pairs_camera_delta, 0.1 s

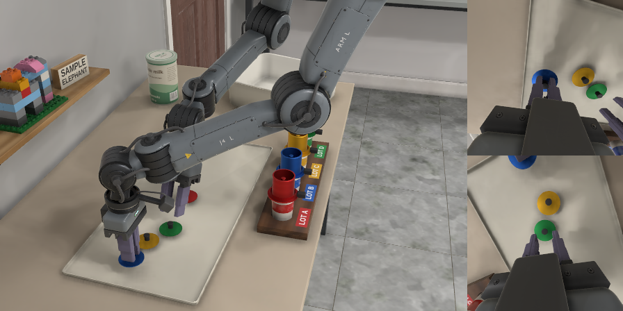R -142 122 1274, -17 95 25, -86 -27 44, 30. L -216 202 1147, 1 85 53, 28 -51 82, 13. Base. Camera 830, -1 -85 -52

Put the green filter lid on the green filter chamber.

R: position x=-1 y=+4 z=+0 | L: position x=+0 y=+0 z=+0 grip=-4
